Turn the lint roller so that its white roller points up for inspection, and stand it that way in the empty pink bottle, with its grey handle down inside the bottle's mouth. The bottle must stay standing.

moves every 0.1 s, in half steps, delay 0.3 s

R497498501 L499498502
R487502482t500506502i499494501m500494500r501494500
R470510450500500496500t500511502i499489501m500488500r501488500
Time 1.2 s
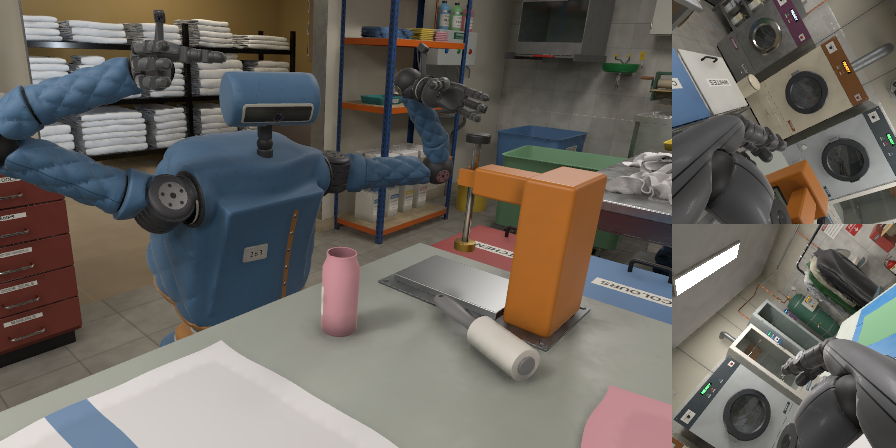C519 R449505450590495456456498410096t517487622i529606624m506607625r482607621e352543472 L568521543490499401404472510096t517513622i529394624m506393625r482393621e577580624

R458518426501498489500t500511501i499493501m500488500r501489500
R457522419502496483500t500505500i500495500m500495500r500496500 L496496498
R461524419505494478500t500501500i500499500r500498500
R471526422507492474500t500506501i500494500m500497500
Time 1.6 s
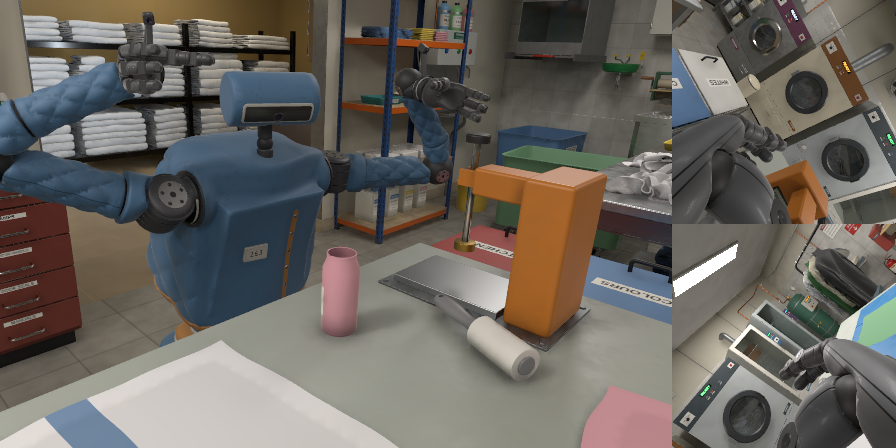C519 R445507443590493457456500410086t517495624i528597625m506598625r483598621e352550467 L569521543490499401405472510096t517513622i529394624m506393625r482393621e577580624

R481530425510492472500t500501500i500501500m500499500e595632426 L498498504
R490532432516492470500t500507500i500497500m500498500
R500532439522492471500t500498499i500501500m500501500
R510530451526494473500
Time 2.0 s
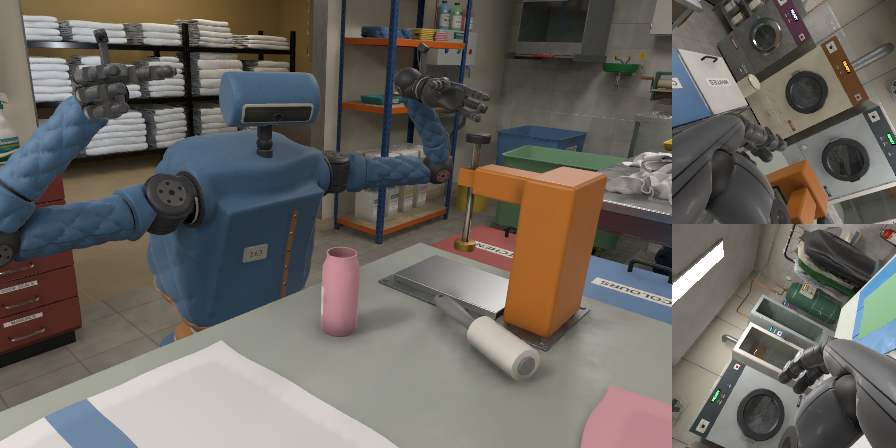C519 R437513423590478462464512408075t517501624i528593625m506594625r483594621e369586443 L568521543490499401405472510096t517513622i529394624m506393625r482393621e577580624

R521528464531496476500
R531526476533498479500
R535520485535502485500
R538518493535504489500e486446497
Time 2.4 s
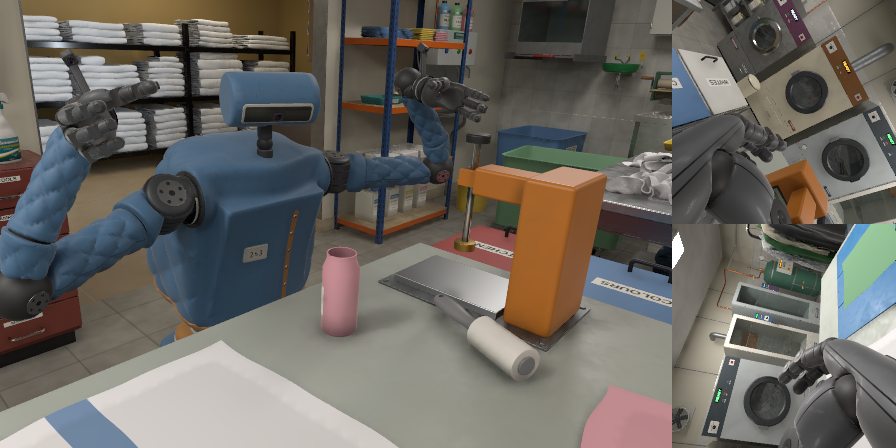C519 R439519413587468462472533410077t517501624i528593625m506594625r483594621e377597440 L568521543490499401405472510096t517513622i529394624m506393625r482393621e577580624

R535516498534506491500e493440496
R532514499532508490500e524454485
R530512502529510492500
R536512505530510495500e567468472
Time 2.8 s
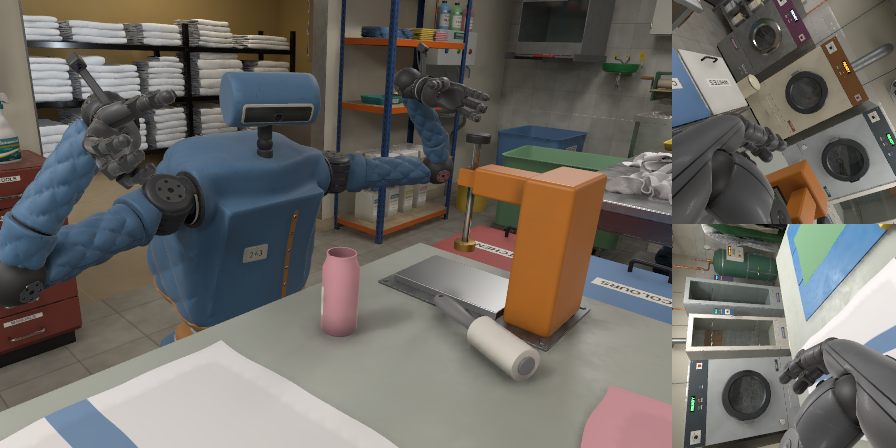C519 R448525409582470450476561424078t517500623i528594625m506594625r483594621e376587439 L568521543490499401405472510096t517513622i529394624m506393625r482393621e577580624

R539510507532512494500e568462474
R540508510534514495500e565454480
R539508511534514495500e550442490
R539506511532514494500e522434500
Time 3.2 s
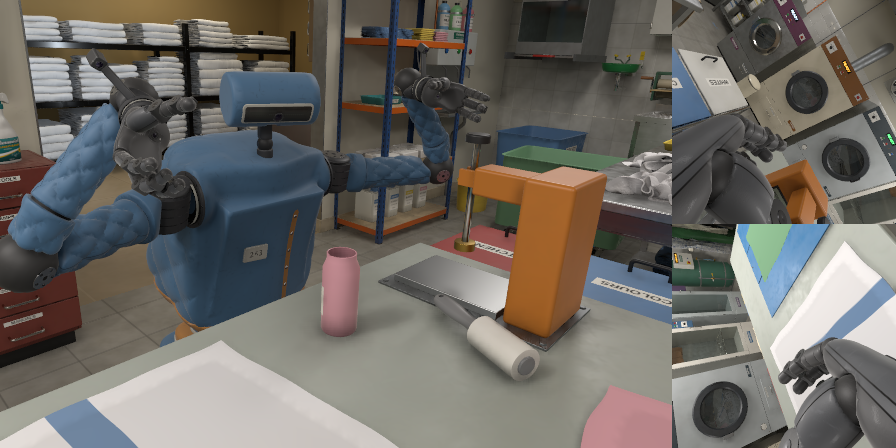C519 R454528409576478439474576440078t517500623i528594625m506594625r483594621e384582435 L568521543490499401405472510096t517513622i529394624m506393625r482393621e577580624

R539506511532516494500e510422507
R538506513534518495500e513422514 Le501504498
R536508512534518495500e522430514
R537506511532518494500e531436514
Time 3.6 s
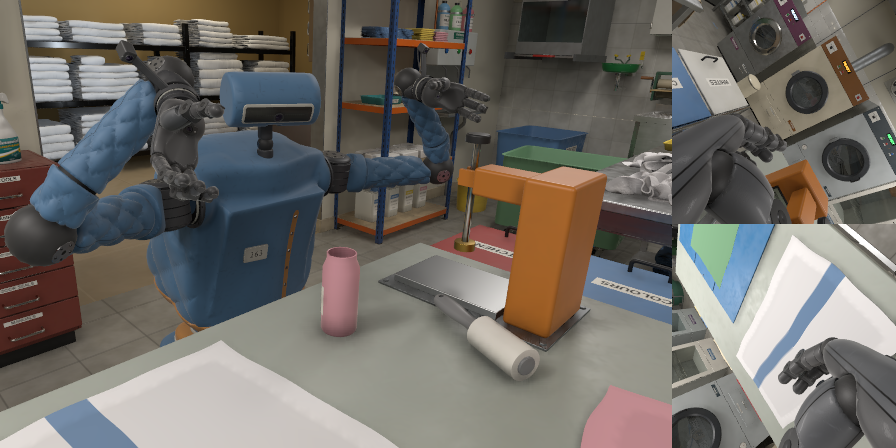C519 R464531410566494426472591468078t517500623i528594625m506594625r483594621e394565433 L568521543490499401404472510096t517513622i529394624m506393625r482393621e577579624

R537506511531520496500e536442514
R538504513531520496500e542446515
R538506513532522494500e549454514
R538506513532522494500e545456517
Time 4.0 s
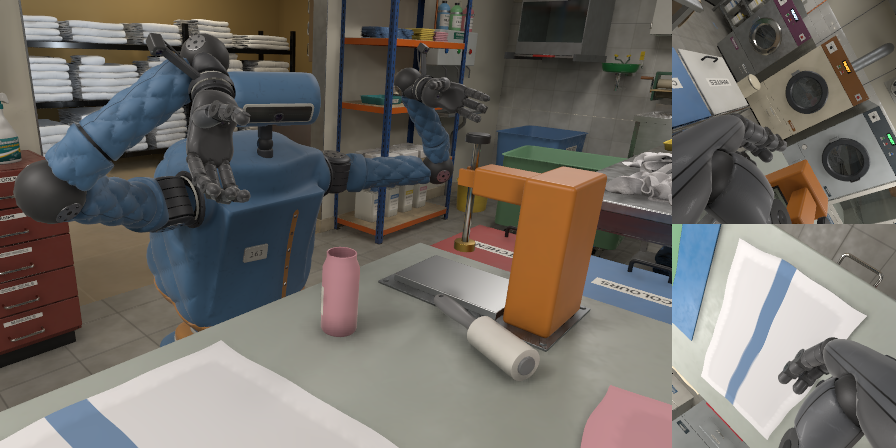C519 R471533412556509418473596492078t517500623i528594625m506594625r483594621e398553436 L568521543490499401405472510096t517513622i529394624m506393625r482393621e577580624

R538504513531520493500e542458520
R536502512531522493500e541460521
R537504511531522493500e546466520
R537506511529522492500e546470520
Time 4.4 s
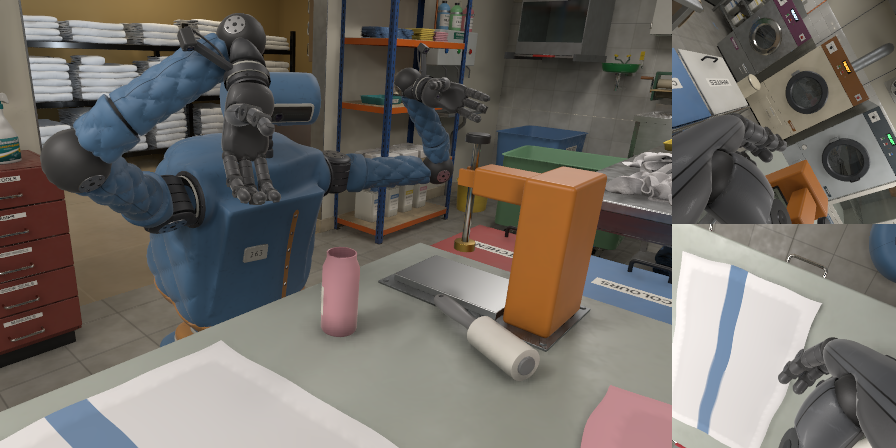C519 R479536414543528414477595520078t517500623i528594625m506594625r483594621e407542439 L568521543490499401405472510096t517513622i529394624m506393625r482393621e577580624

R537506511529524492500e548474521
R537504511529524492500
R536504512527524492500
R537506511527524492500
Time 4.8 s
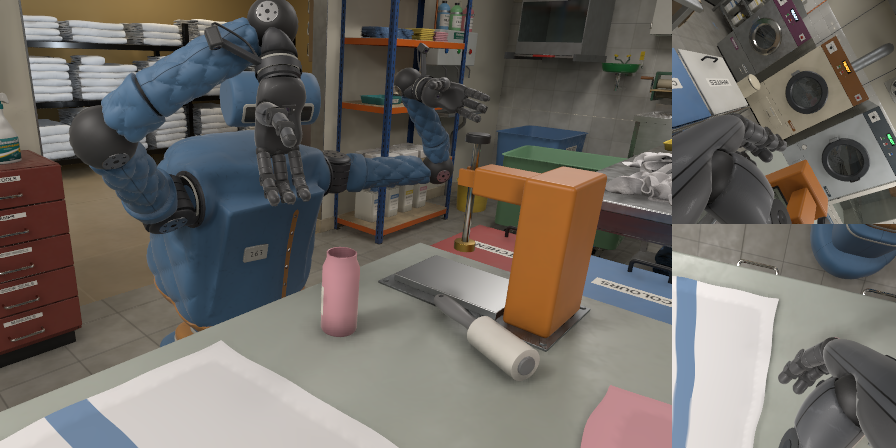C519 R488538417528548417489587547078t517500623i528594625m506594625r483594621e418533445 L568521543490499401405472510096t517513622i529394624m506393625r482393621e577580624

R537506511527526492500
R537504511527526492500
R536506510525526491500
R536506510524526488500
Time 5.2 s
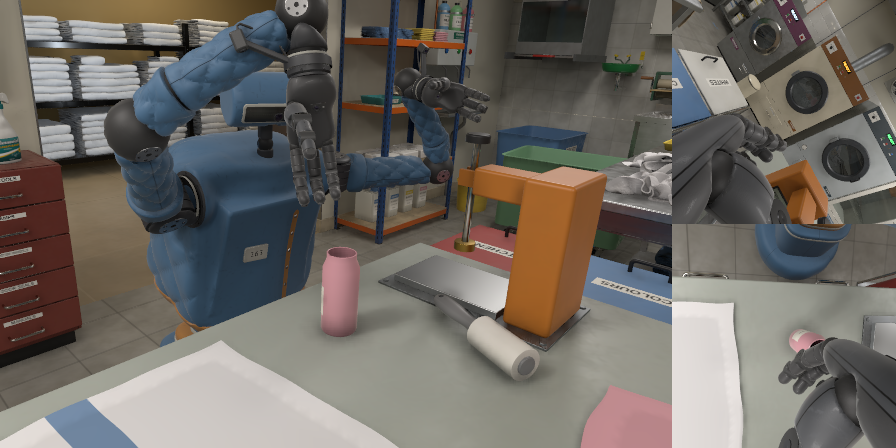C519 R496540419517562424503577563078t517500623i528594625m506594625r483594621e427532447 L568521543490499401405472510096t517513622i529394624m506393625r482393621e577579624

R536506510524526488500
R536506510524526488500
R537508508523526487500
R537508508524526485500
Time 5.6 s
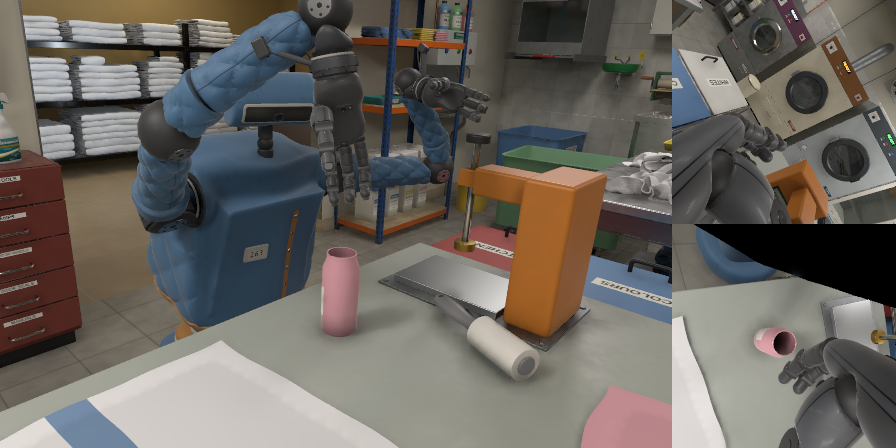C519 R505542422507577437525560576078t517500623i528594625m506594625r483594621e441532452 L568521543490499401405472510096t517513622i529394624m506393625r482393621e577579624

R536508510524526485500
R536508510522526484500
R534510509521528482500
R534510509521528482500
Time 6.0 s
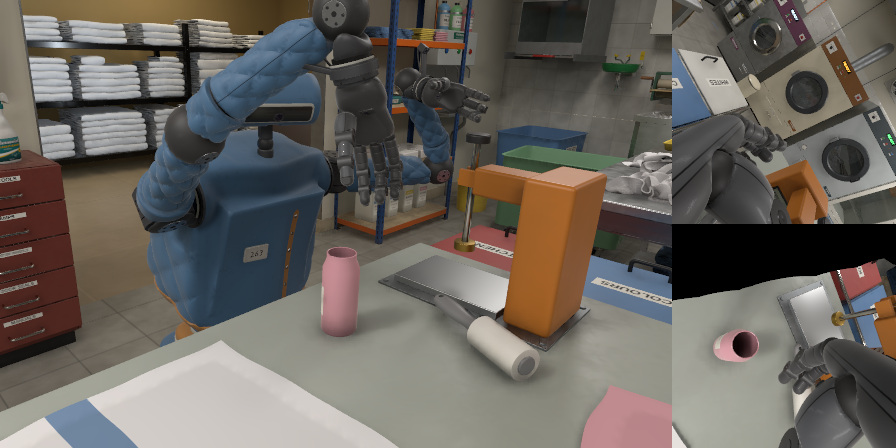C519 R514545424504587451546542578078t517500623i528594625m506594625r483594621e449534455 L568521543490499401405472510096t517513622i529394624m506393625r482393621e576579624

R533512506519526481500
R535512507518524478500
R531512505519524476500
R531512505519524476500
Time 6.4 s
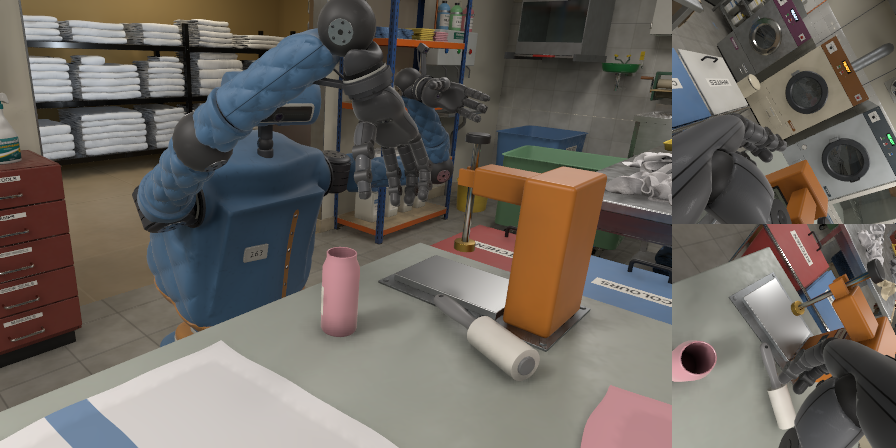C519 R521547425506592462564526573078t517500623i528594625m506594625r483594621e450536454 L568521543490499401405472510096t517513622i529394624m506393625r482393621e576579625

R531514505517524475500
R531514505517524473500
R529516504518522471500
R530516502518520471500
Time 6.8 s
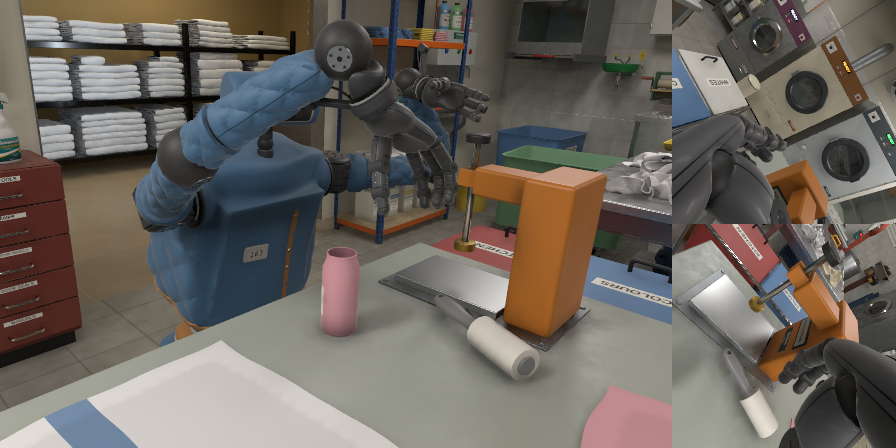C519 R531551427518595474581501559078t517500623i528594625m506594625r483594621e444543446 L568521543490499401405472510096t517513622i529394624m506393625r482393621e576579625

R535518502515520472500
R540524501514518473500
R547530500509512482500
R547530497505506491500
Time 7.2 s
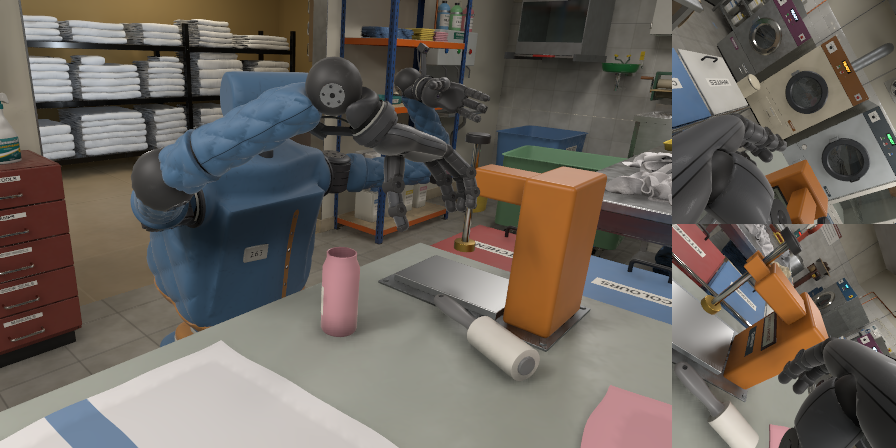C519 R538554428532593482586479546078t517500623i528594625m506594625r483594621e438548440 L568521543490499401405472510096t517513622i529394624m506393625r482393621e576579625

R530518500
hold
hold
hold
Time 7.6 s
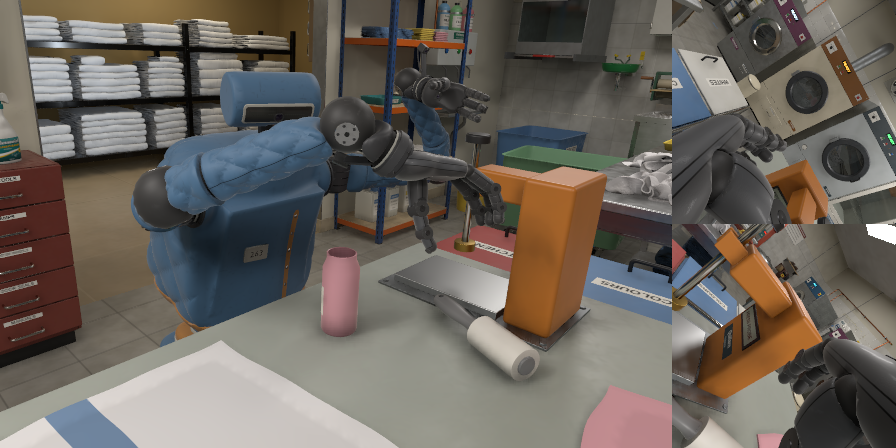C519 R548561427540590484587467537078t517500623i528594625m506594625r483594621e439555438 L569521543490499401405472510096t517513622i529394624m506393625r482393621e577579625

hold
hold
R496496503
R496494503
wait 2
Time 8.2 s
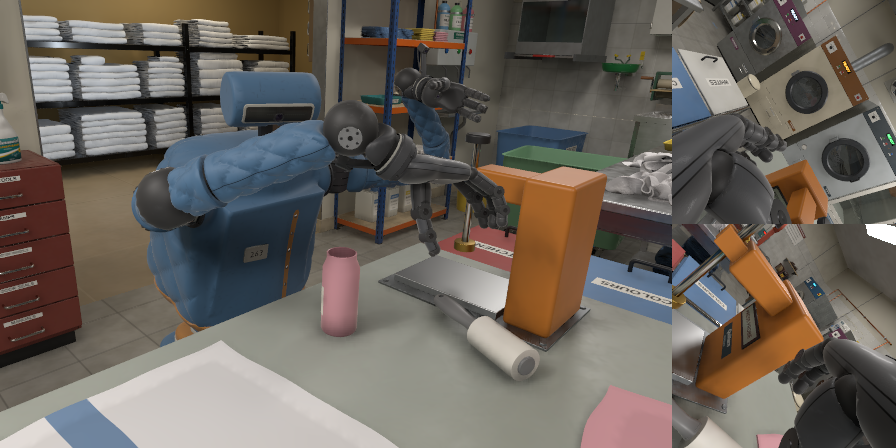C519 R548561427541590484587467537078t517500623i528594625m506594625r483594621e440555439 L568521543490499401405472510096t517513622i529394624m506393625r482393621e577579624

hold
Re500490504
Re496478507
Re495470509
Re496470512 Le500502500
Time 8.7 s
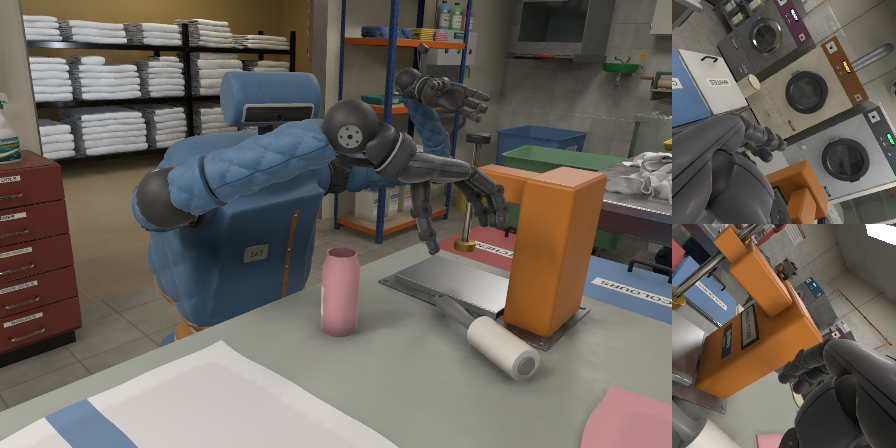C519 R548561427541590484587467537078t517500623i528594625m506594625r483594621e440554439 L568521543490499401405472510096t517513622i529394624m506393625r482393621e577579625

Re500470513
Re502472514
Re502474514
Re503474515
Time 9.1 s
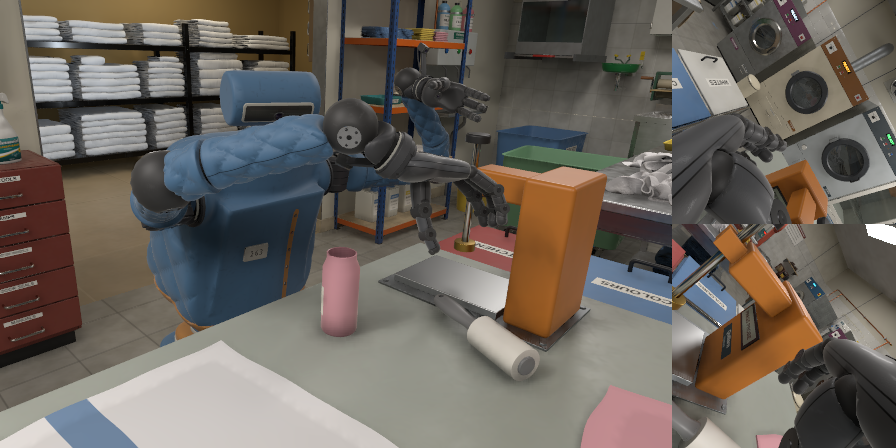C519 R548560427541590484587467537078t517500623i528594625m506594625r483594621e438548440 L568521543490499401404472510096t517513622i529394624m506393625r482393621e576579625

Re505476516
Re509474518
Re509476518
Re508482515
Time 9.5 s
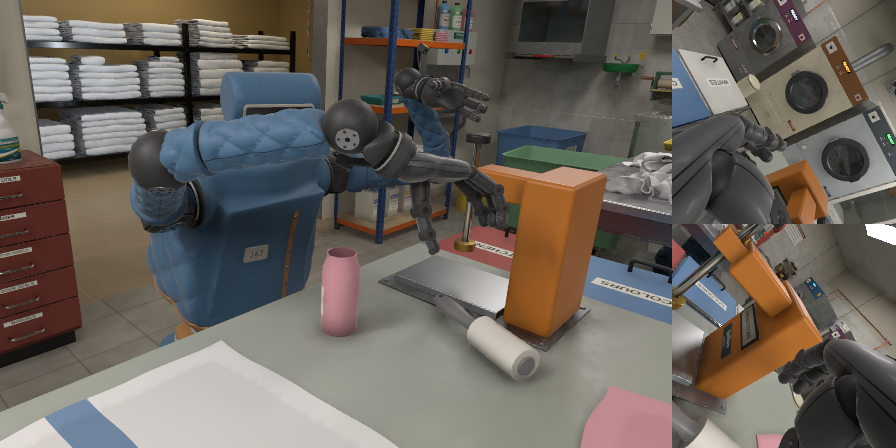C519 R548560427541590484587467537078t517500623i528594625m506594625r483594621e437541443 L568521543490499401405472510096t517513622i529394624m506393625r482393621e576579625

hold
hold
R496498500
hold
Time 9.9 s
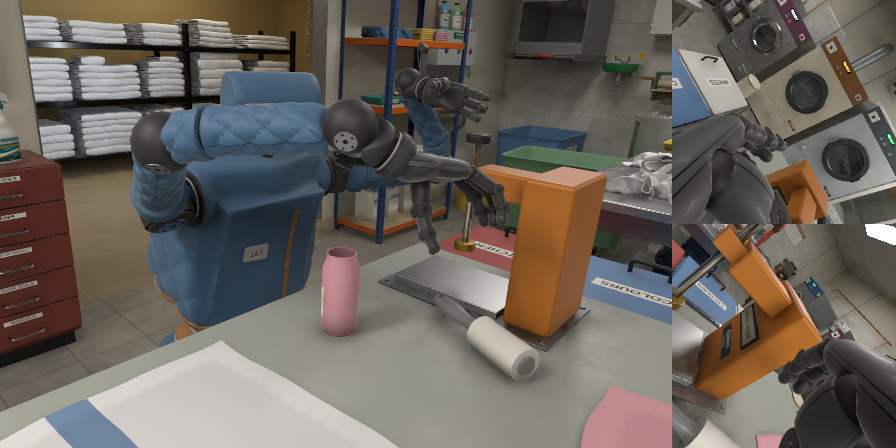C519 R548560427541590484587467537078t517500623i528594625m506594625r483594621e436535447 L568521543490499401405472510096t517513622i529394624m506393625r482393621e576579625

hold
R514516498499500502500t500503500r500498500
R531538493t500508501i500497500m500498500
R540556492496498503500t500503500i500499500m500499500r500498500
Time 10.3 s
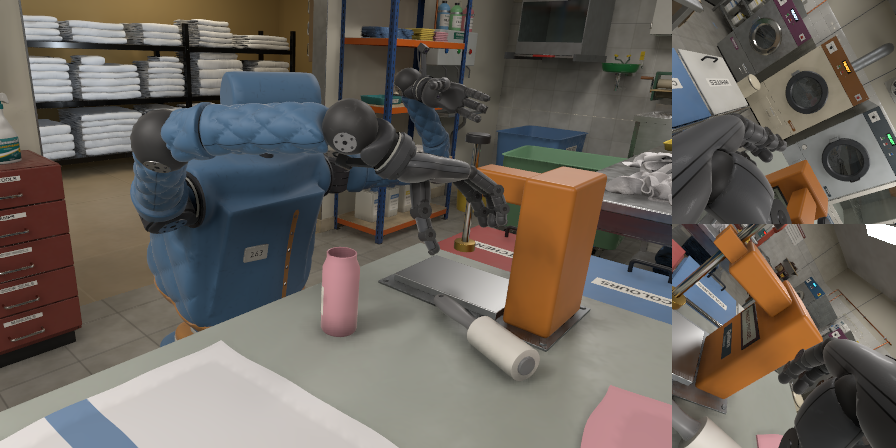C519 R548560427541590484587467537078t517500623i528594625m506594625r483594621e436535447 L568521543490499401405472510096t517513622i529394624m506393625r482393621e576579625

R537564490t500499500i500499500m500498500
R531568492497500501500
R528570490
R524572492
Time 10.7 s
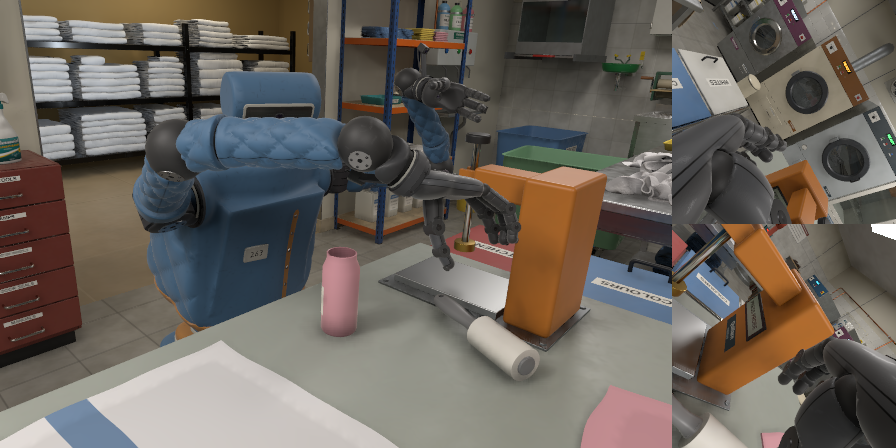C519 R555570426539590483587470539072t517504624i528592625m506593625r483592621e445542447 L569522543490499401405472510096t517513622i529394624m506393625r482393621e576579625

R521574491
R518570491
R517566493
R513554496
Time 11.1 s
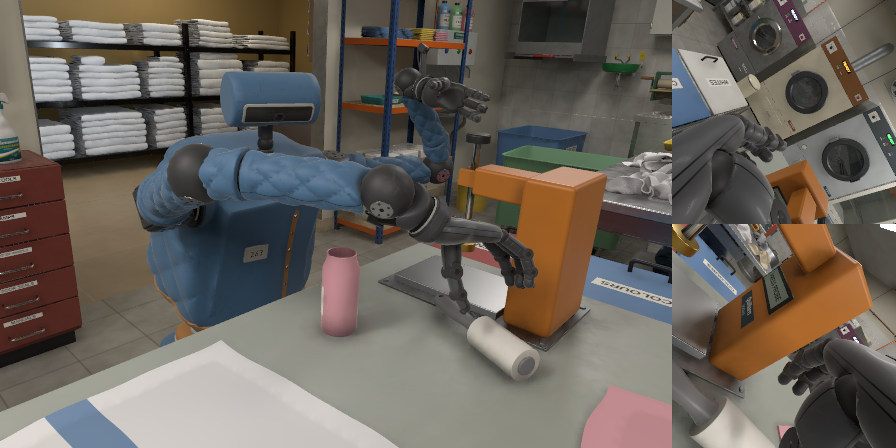C519 R562586423539591483587470539074t517502624i528592625m506592625r483592621e451551445 L568521543490499401405472510096t517513622i529394624m506393625r482393621e576579625

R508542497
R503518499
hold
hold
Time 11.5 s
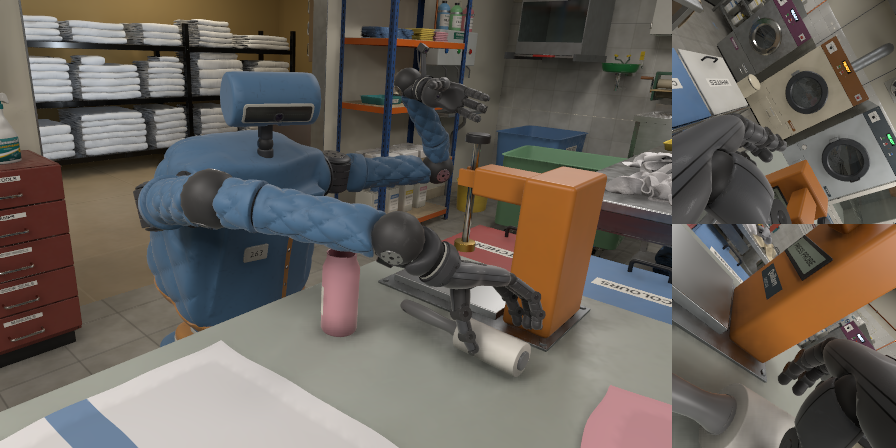C519 R566600422539591483587470539075t517501623i528592625m506592625r483592621e455559445 L569521543490499401405472510096t517513622i529394624m506393625r482393621e576579625

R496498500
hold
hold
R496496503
